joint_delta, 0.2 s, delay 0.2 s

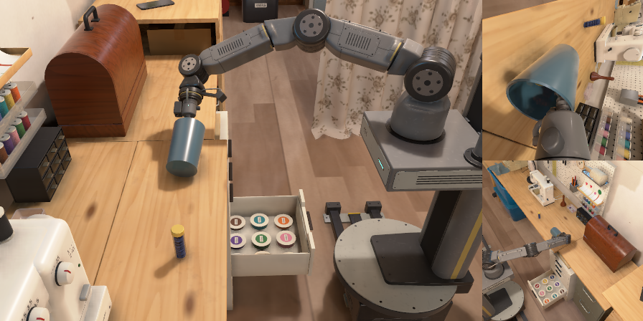R joints 28 73 40 52 20 69 -14, 707 37 845, 9 83 -55, 5 54 84, 40. Torso joints 401. Base. Camera 572 1005 1470, -1 -80 -60, -100 2 -1

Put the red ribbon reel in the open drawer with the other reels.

R436431440517443473582500 B500500500
